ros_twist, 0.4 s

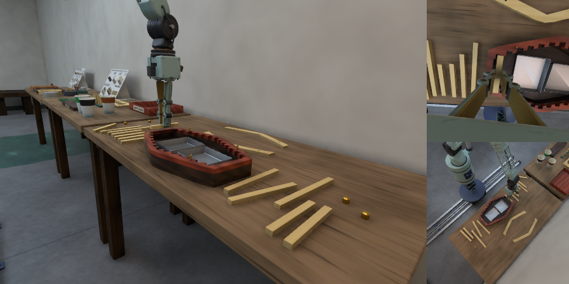R 769 105 103, 0 -1 -100, -6 -100 1, 17. Camera 273 -741 307, 64 71 -29, 75 -66 4

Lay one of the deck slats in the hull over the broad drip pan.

twist: {linear: {x: 0.001, y: 0.004, z: -0.019}, angular: {x: 0.00, y: 0.00, z: 0.00}}
gripper: {position: 0.000}
